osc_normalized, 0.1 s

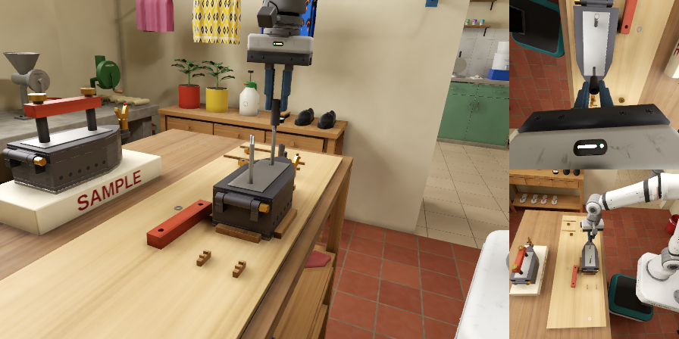R 543 -8 1036, 0 0 -100, 92 39 0, 17. Camera 175 529 1139, 57 -75 -34, -78 -62 5

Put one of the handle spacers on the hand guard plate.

[0.000, 0.000, -0.041, 0.000, 0.000, 0.000, 0.76]
